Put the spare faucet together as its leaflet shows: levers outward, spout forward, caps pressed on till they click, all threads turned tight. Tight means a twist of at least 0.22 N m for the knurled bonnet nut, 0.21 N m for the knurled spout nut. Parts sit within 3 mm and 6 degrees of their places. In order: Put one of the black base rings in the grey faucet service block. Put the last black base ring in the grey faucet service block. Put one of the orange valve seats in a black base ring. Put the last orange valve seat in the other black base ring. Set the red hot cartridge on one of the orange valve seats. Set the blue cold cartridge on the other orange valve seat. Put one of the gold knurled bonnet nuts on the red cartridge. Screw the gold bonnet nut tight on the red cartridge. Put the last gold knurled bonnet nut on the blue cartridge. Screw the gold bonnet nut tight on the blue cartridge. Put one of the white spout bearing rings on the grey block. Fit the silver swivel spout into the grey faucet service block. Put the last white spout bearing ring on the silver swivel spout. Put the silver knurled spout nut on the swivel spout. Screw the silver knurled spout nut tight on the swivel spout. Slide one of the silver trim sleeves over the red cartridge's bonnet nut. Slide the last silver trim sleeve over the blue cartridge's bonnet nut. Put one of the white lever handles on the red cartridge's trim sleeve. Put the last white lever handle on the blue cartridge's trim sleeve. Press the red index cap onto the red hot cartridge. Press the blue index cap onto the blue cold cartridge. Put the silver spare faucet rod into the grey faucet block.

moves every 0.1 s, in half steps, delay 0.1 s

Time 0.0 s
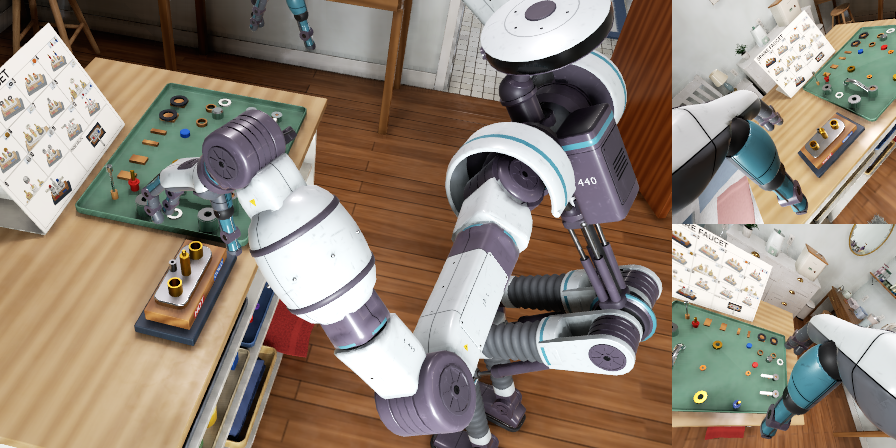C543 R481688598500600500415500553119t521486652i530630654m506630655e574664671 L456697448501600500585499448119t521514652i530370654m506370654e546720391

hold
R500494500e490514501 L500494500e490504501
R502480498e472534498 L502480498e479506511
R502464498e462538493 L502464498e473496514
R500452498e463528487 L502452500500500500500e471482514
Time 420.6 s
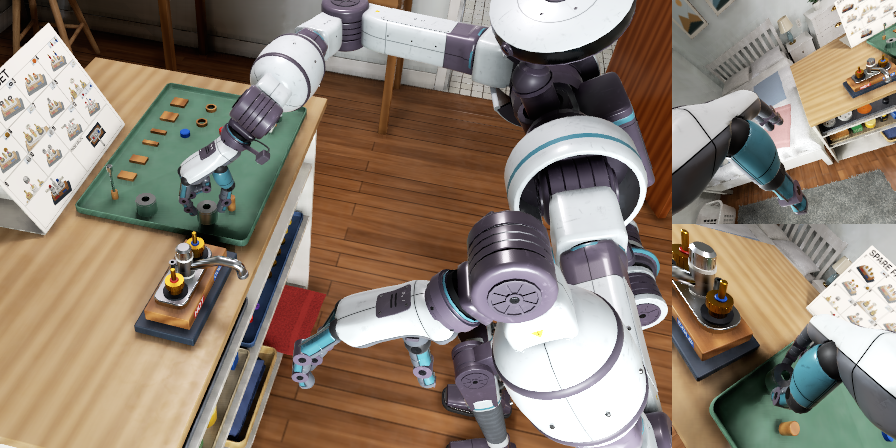C543 R444755529500600501402500478023t521528653i522587655m509555578e516699640 L520677370500600501600500495119t521514652i530370654m506370654e613712363

R496420446500502500500e477458452
R495424429500502500500e474458438
R492432419500504500500e471460422
R492444411500504500500e472466414
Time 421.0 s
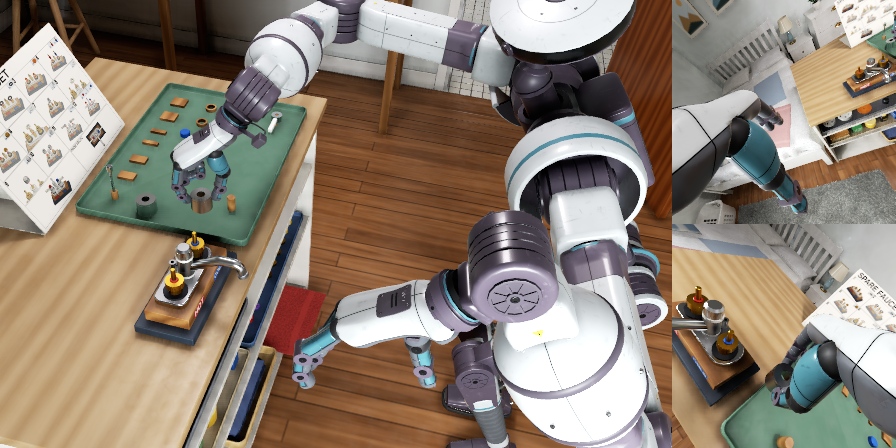C543 R443738516500600500402500480023t521528653i522587655m509555578e510690627 L520677369500600501600500495119t521514652i530370654m506370654e613712363

R492454405500504500500e474472408
R491460403500504502500e478476406
R491472401500504502500e481480398
R491480399500504502500e485484397
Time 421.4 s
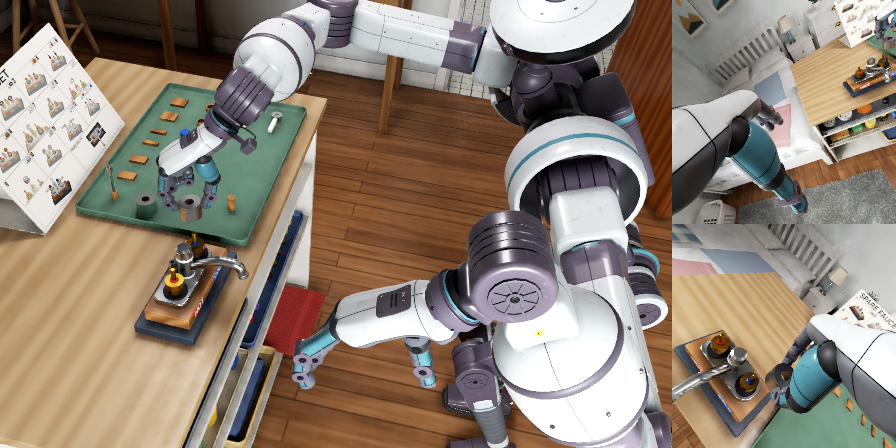C543 R441728496501600500402501483023t521528653i522587655m509555578e505685607 L520677369500600501600500495119t521514652i530370654m506370654e613712363

R491488399500504502500e489488395
R491498401500504502500e495492399
R492510415e498504414
R494522435498502502500e500508438
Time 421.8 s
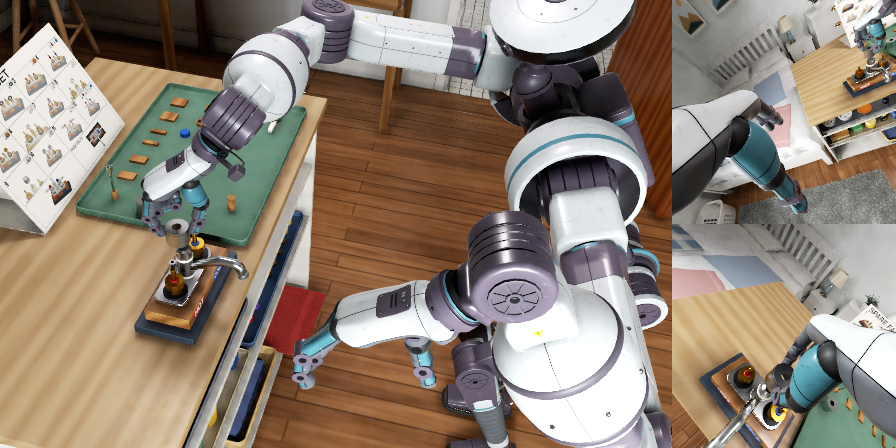C543 R439726475501600501401501486023t521528653i522587655m509555578e504684585 L520677369500600501600500495119t521514652i530370654m506370654e613712363

R496532464498502502500e500518468
R497530486e499514486
R500520498e498512498
R500506502
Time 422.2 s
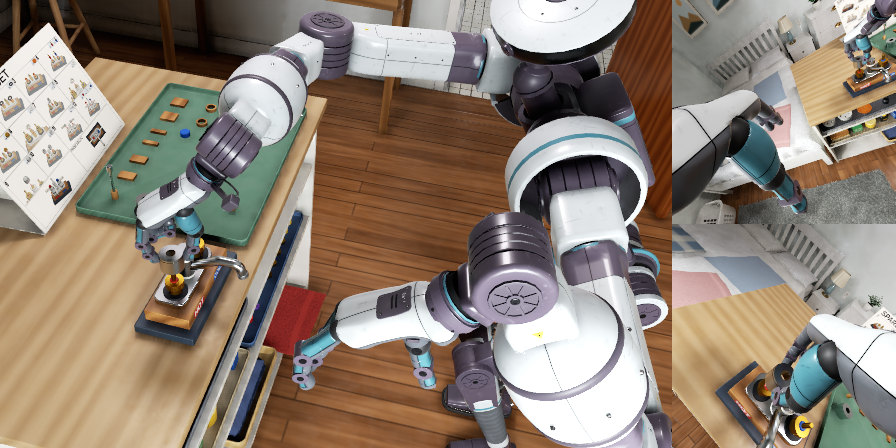C543 R438732468500600500401500487023t521528653i522587655m509555578e504686580 L520677369500600501600500495119t521514652i530370654m506370654e613712363

hold
R500498500
hold
hold
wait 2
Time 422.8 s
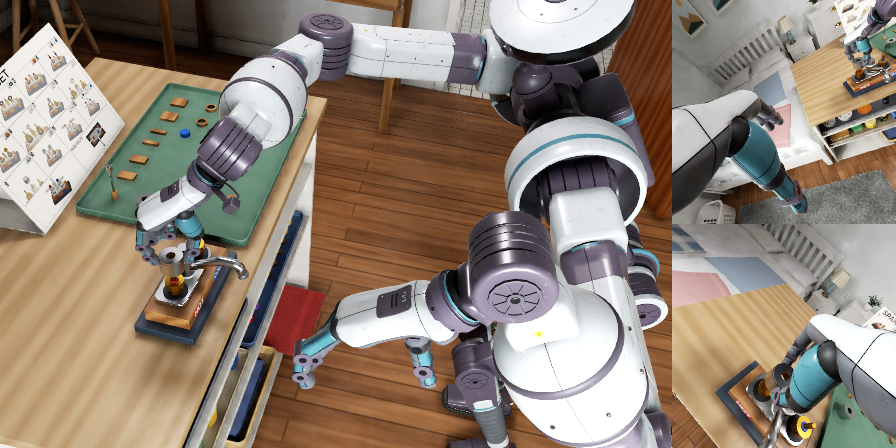C543 R438733468500600500401500487023t521528653i522587655m509555578e504687581 L520677369500600501600500495119t521514652i530370654m506370654e613712363

R500504500
R500508500
R500510500
R500512500
R500512500
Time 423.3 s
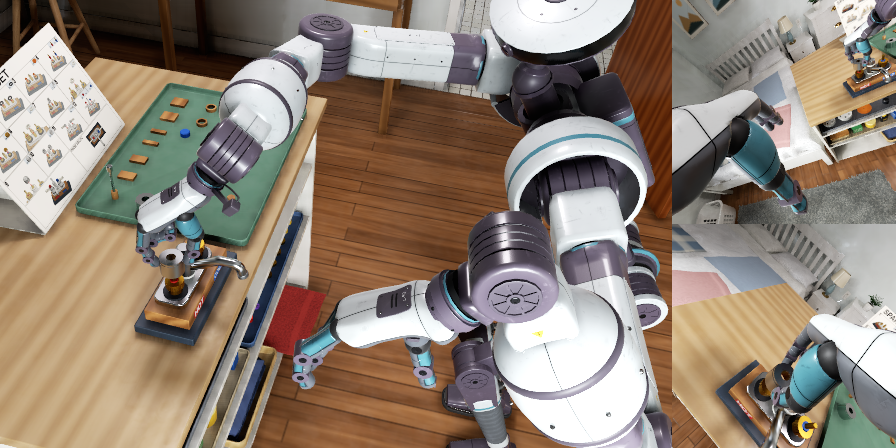C543 R438734468500600500401500487023t521528653i522587655m509555578e504688581 L520677369500600501600500495119t521514652i530370654m506370654e613712363

R500512500
R500512500
R500512500
R500510500
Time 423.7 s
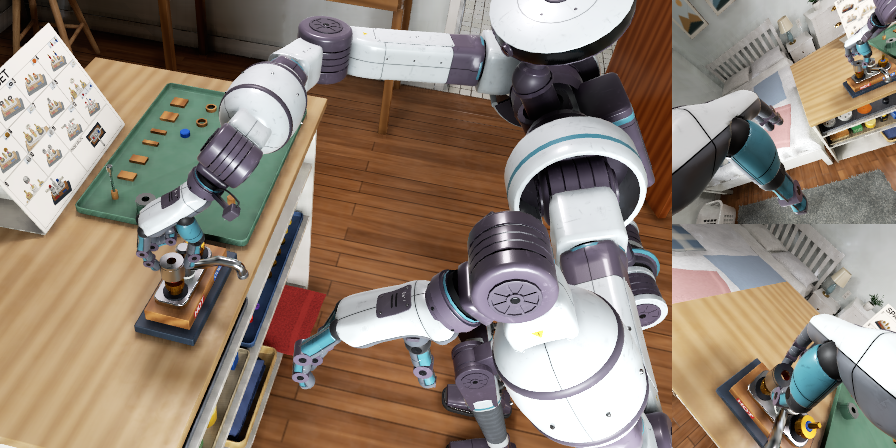C543 R438737468500600500401500487023t521528653i522587655m509555578e503689581 L520677369500600501600500495119t521514652i530370654m506370654e613712363

R500510500
R500510500
R500510500
R500508500
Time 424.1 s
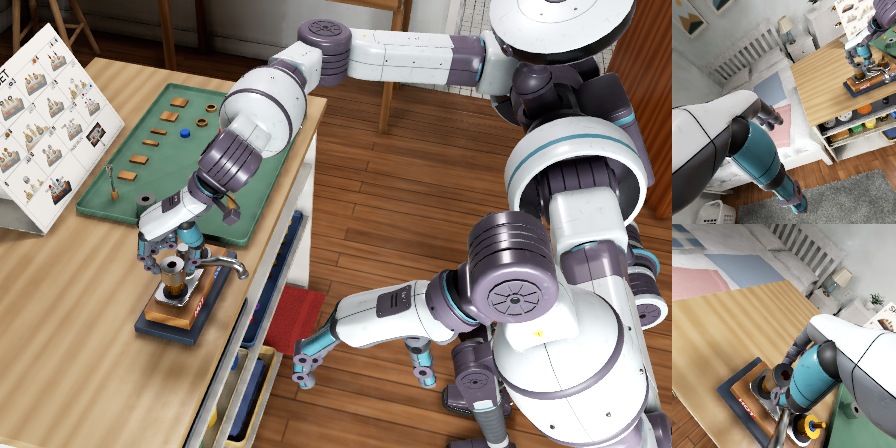C543 R438739468500600500401500487023t521528653i522587655m509555578e503691581 L520677369500600501600500495119t521514652i530370654m506370654e613712363

hold
R500502500
R500502500
R500504500
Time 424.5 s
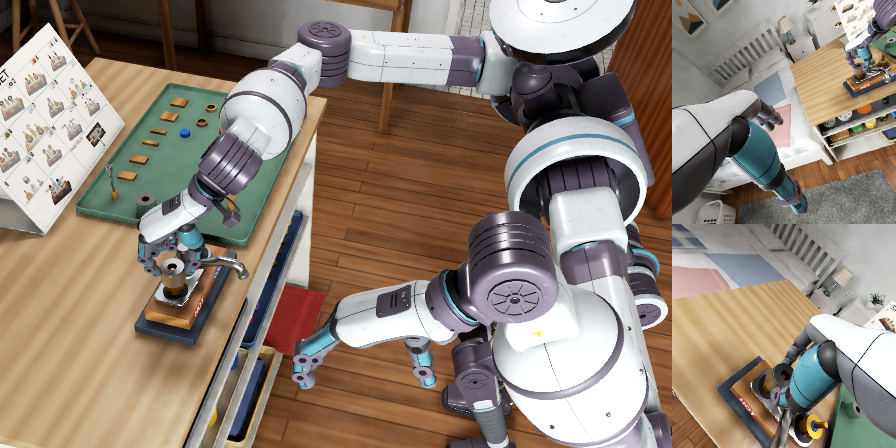C543 R438741468500600500401500487023t521528653i522587655m509555578e503691581 L520677369500600501600500495119t521514652i530370654m506370654e613712363

R500504500
hold
R500502500
R500504500
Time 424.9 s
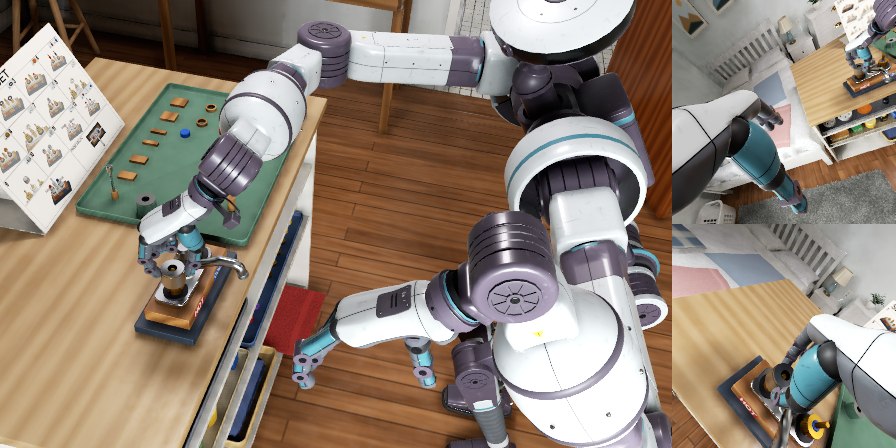C543 R438741468500600500401500487023t521528653i522587655m509555578e503692581 L520677369500600501600500495119t521514652i530370654m506370654e613712363

hold
R500504500
R500508500e500496498
R500512500
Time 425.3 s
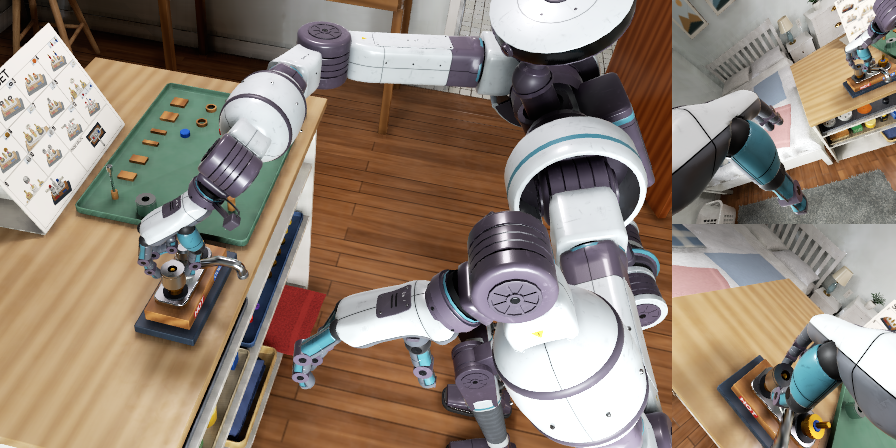C543 R438742468500600500401500487023t521528653i522587655m509555578e503692581 L520677369500600501600500495119t521514652i530370654m506370654e613712363

R500510500
R500512500
R500510500
R500512500
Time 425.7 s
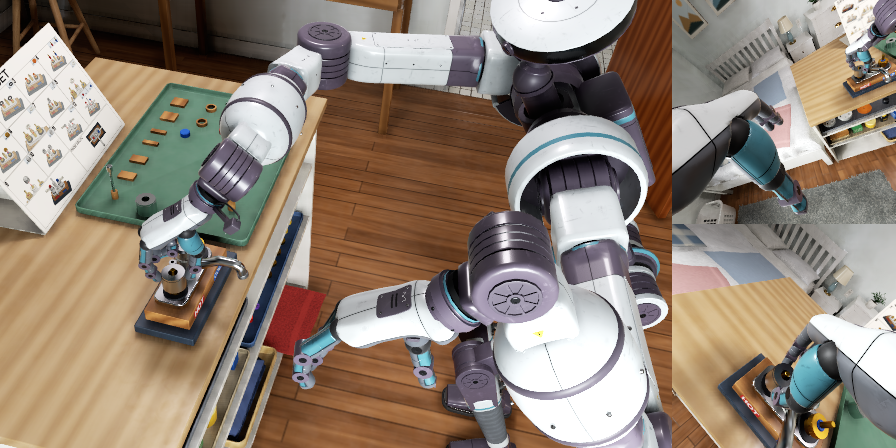C543 R438745468500600500401500487023t521528653i522587655m509555578e503693581 L520677369500600501600500495119t521514652i530370654m506370654e613712363

R500512500
R500510500
R500506500
R500504500
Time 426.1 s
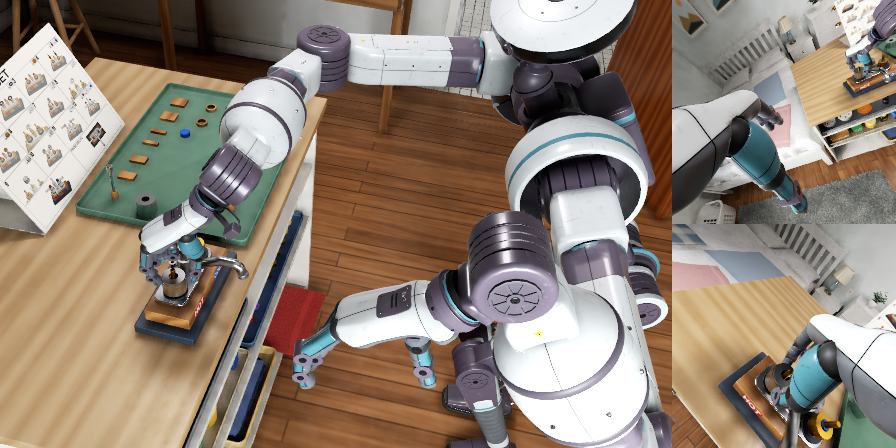C543 R438747468500600500401500487023t521528653i522587655m509555578e503694581 L520677369500600501600500495119t521514652i530370654m506370654e613712363

hold
R500502500
R500504500
hold
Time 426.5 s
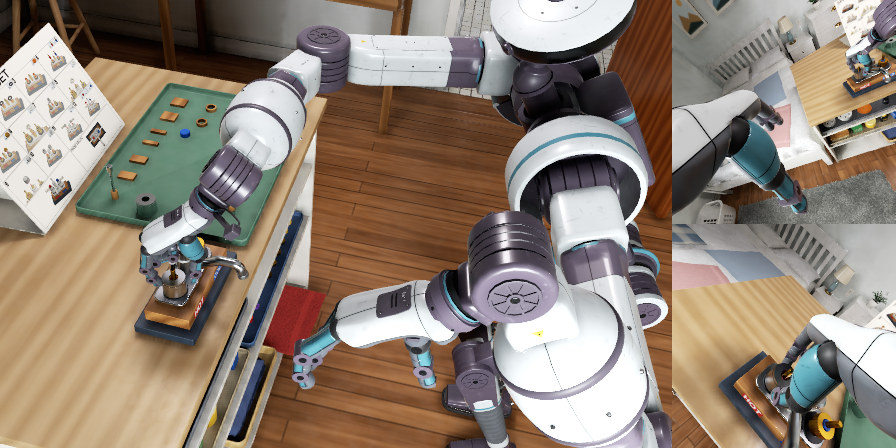C543 R438748468500600500401500487023t521528653i522587655m509555578e503695581 L520677369500600501600500495119t521514652i530370654m506370654e613712363

R500504500
hold
R500500500
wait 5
Rt501510499i502489498
Rt501504499i501495499
Rt500500499i500501500
Rt500499500
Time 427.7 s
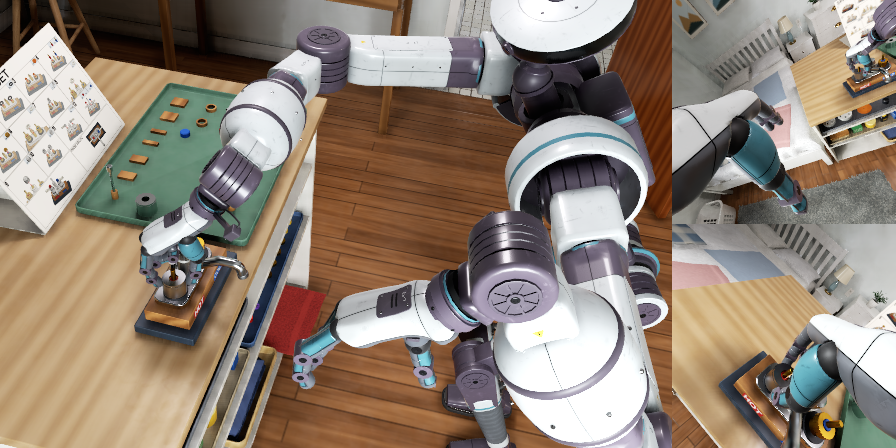C543 R438748468500600500401500487025t521527653i522588655m509555578e503695581 L520677369500600501600500495119t521514652i530370654m506370654e613712363

hold
Rt500499500i500501500
Rt500498500i500502500
Rt500494500i499507500m500499502
Rt500493500i499508500m500499507
Rt500495500i499506500m500499510
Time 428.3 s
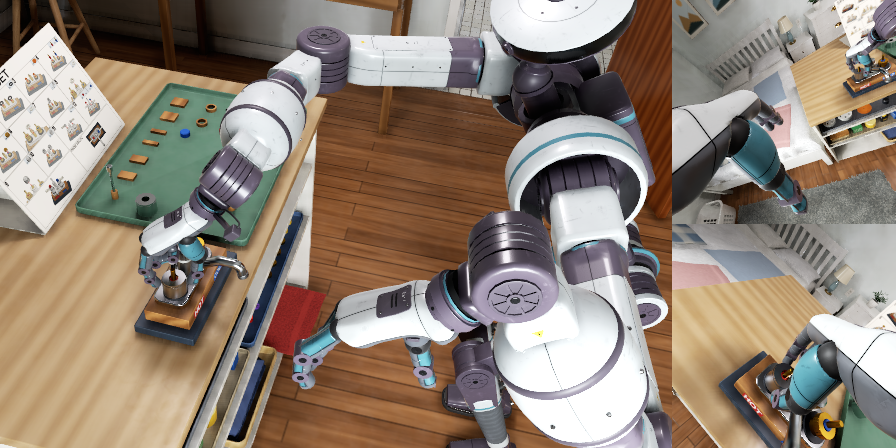C543 R438748468500600500401500487033t521521653i522594655m509554581e503695581 L520677369500600501600500495119t521514652i530370654m506370654e613712363

Rm500500510
Rm500500507
Rm500500504
R500490500m500500503
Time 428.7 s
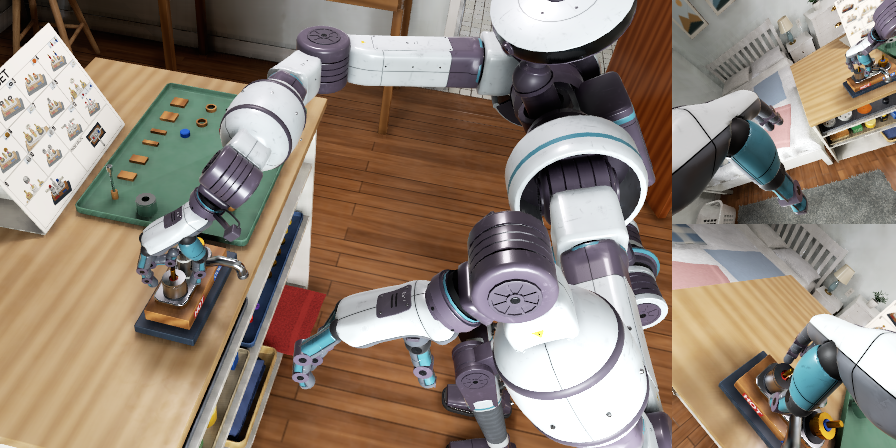C543 R438748468500600500401500487036t521519653i521597655m509554591e503695581 L520677369500600501600500495119t521514652i530370654m506370654e613712363

R500476500
R500458500
R500442502
R495430516e501462512
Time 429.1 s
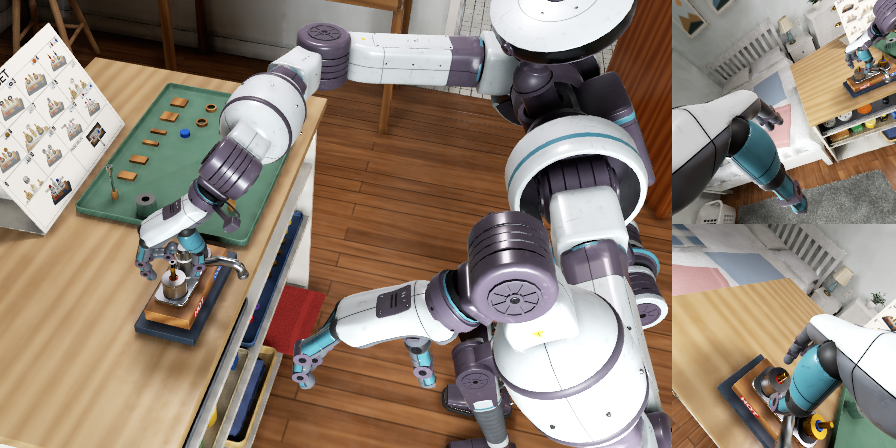C543 R438740468500600500401500487036t521519653i521597655m509554593e503691581 L520677369500600501600500495119t521514652i530370654m506370654e613712363

R487430537e500458526
R478442565e501470550
R468460586e501484568
R463478596e503492574
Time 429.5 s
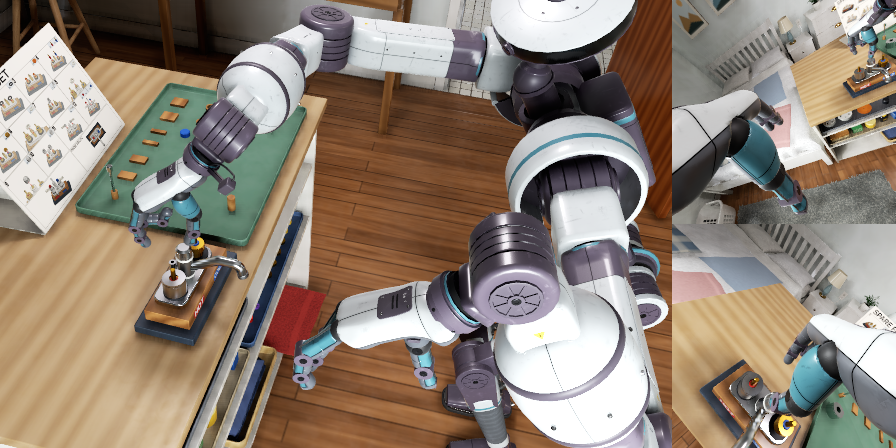C543 R434727480500600500401500487036t521519653i521597655m509554593e504685591 L520677369500600501600500495119t521514652i530370654m506370654e613712363

R463490598e505502577
R465496598e507502575
R465504598
R463506598
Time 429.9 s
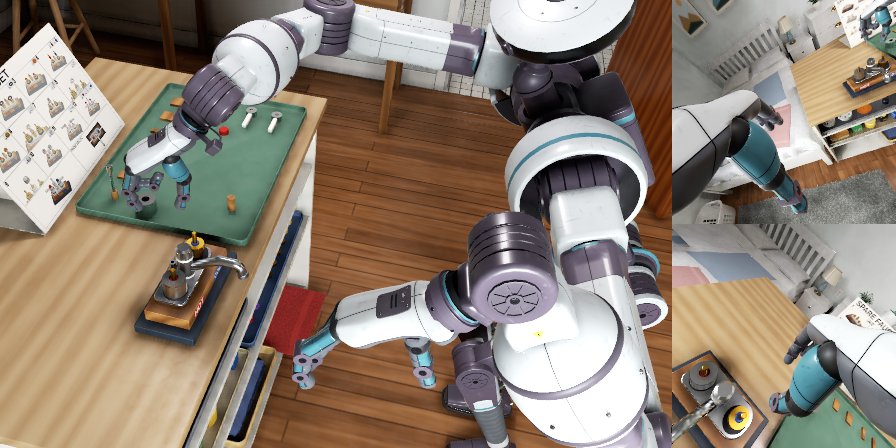C543 R426726501500600500401499486036t521519653i521597655m509554593e505685608 L520677369500600501600500495119t521514652i530370654m506370654e613711363

R465518598
R465520596e515512567
R465526594e514512559
R466532592e514518555
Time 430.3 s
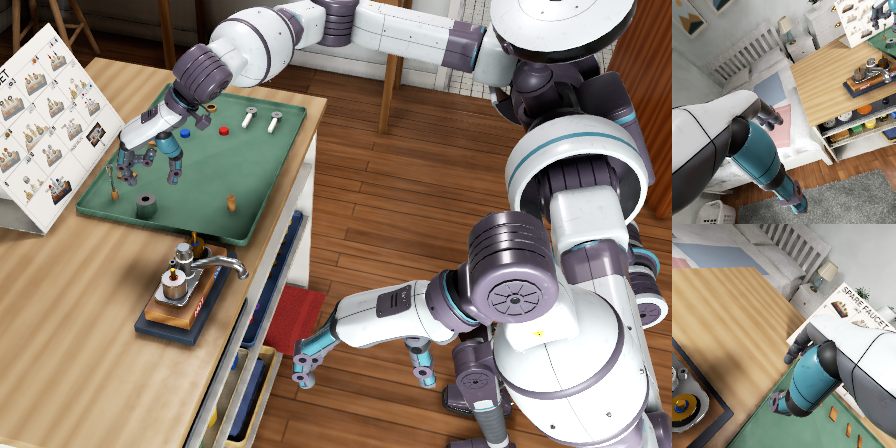C543 R419730522500600500401500486036t521519653i521597655m509554593e508689622 L520677369500600501600500495119t521514652i530370654m506370654e613712363

R468542590e518526557
R470550582e517530549
R473562572e515534541
R480564555e512532531
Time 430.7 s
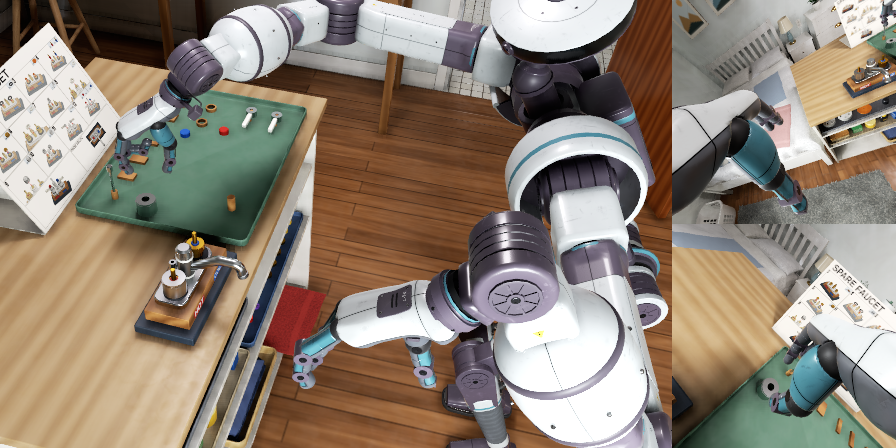C543 R412741540500600500401500486036t521519653i521597655m509554593e512695633 L520677370500600501600500495119t521514652i530370654m506370654e613712363

R487564537
R493552518
R497540508
R500524502
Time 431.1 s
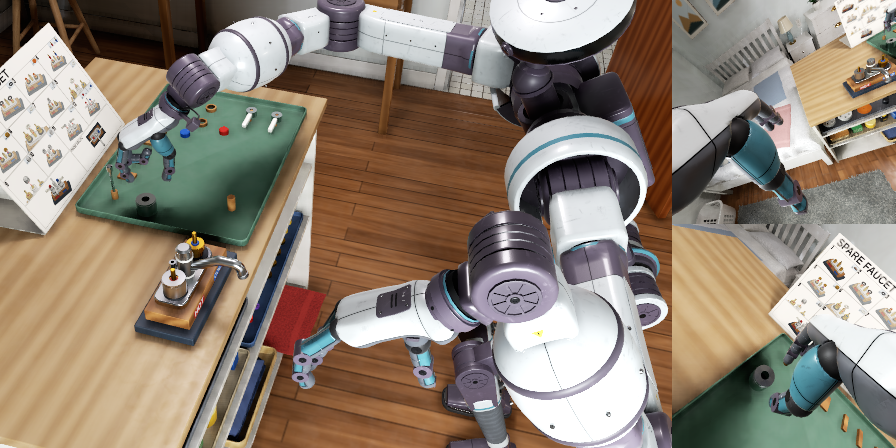C543 R410752545500600500401500487036t521519653i521597655m509554593e513701636 L520677369500600501600500495119t521514652i530370654m506370654e613712363

hold
hold
R499506490502498500500
R495516480
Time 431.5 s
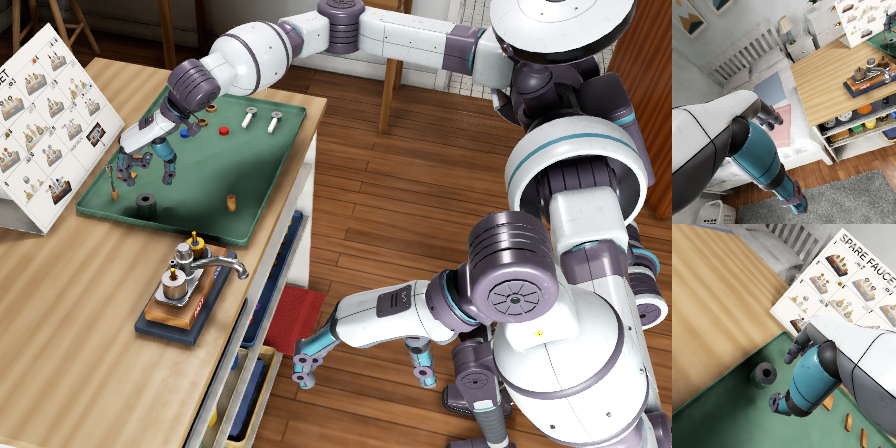C543 R410754545500600500401500486036t521519653i521597655m509554593e513702635 L520677370500600501600500495119t521514652i530370654m506370654e613712363

R492524473
R492524475
R495524484e495508484
R498524494e498506494
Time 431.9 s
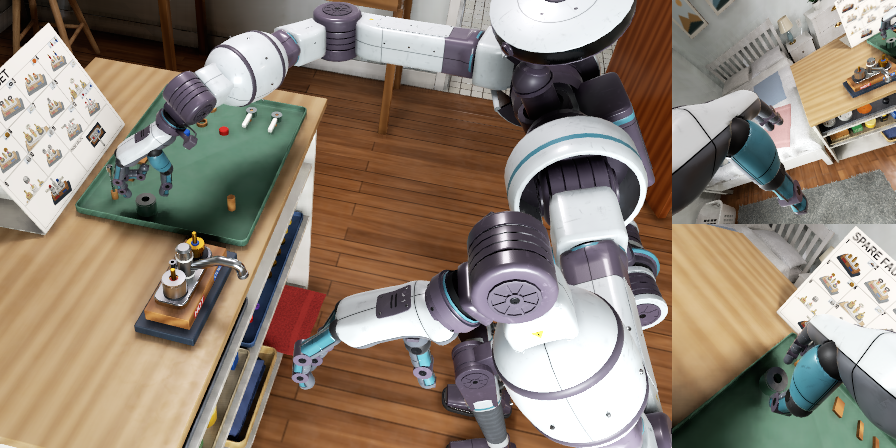C543 R409759540500600501401500486036t521519653i521597655m509554593e511704630 L520677369500600501600500495119t521514652i530370654m506370654e613712363

R500522500e500510498
R502522500e502510502
R500514500
R500512500
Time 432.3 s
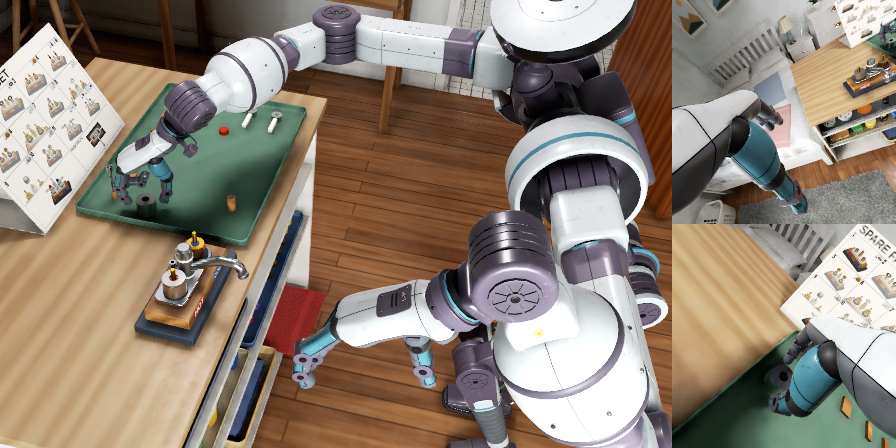C543 R409763540500600501401500486036t521519653i521597655m509554593e512706630 L520677369500600501600500495119t521514652i530370654m506370654e613712363

hold
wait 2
Rt500503501i500496500
Rt500505500i501494500
Ri501494500
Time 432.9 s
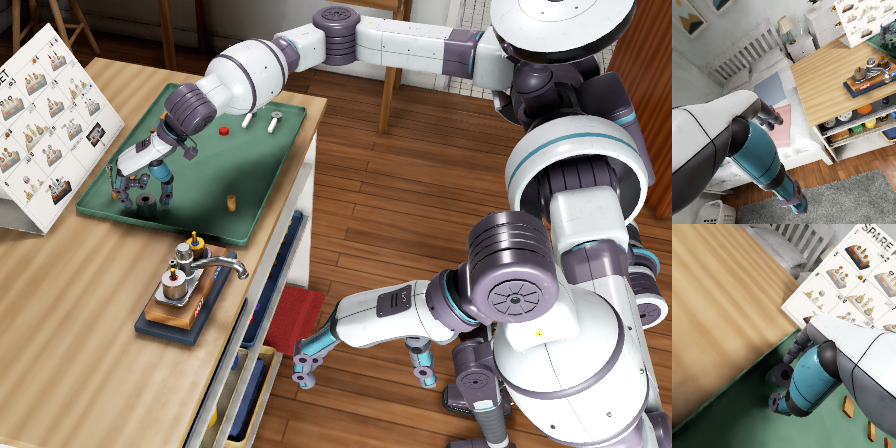C543 R409764540500600501401500486034t521520653i521595655m509554593e512706630 L520677369500600501600500495119t521514652i530370654m506370654e613712363

Rt500505500i501494500
Ri501494500
Rt500503500i500494500
Rt500504500i500494500
